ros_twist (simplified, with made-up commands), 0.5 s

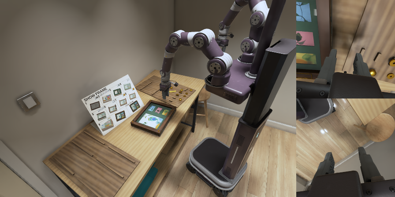R 314 -268 317, 1 0 -100, 98 -18 1, 50. L 434 245 89, 1 1 -100, 25 -97 -1, 36. Base. Camera -336 969 870, 65 -46 -60, -63 -77 -9

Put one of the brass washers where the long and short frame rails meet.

right_twist: {linear: {x: 0.000, y: -0.001, z: 0.000}, angular: {x: 0.00, y: 0.00, z: 0.00}}
right_gripper: {position: 0.050}
left_twist: {linear: {x: 0.030, y: -0.206, z: 0.001}, angular: {x: 0.00, y: -0.01, z: -0.49}}
left_gripper: {position: 0.036}
cmd_vel: {linear: {x: 0.000, y: 0.000}, angular: {z: 0.000}}
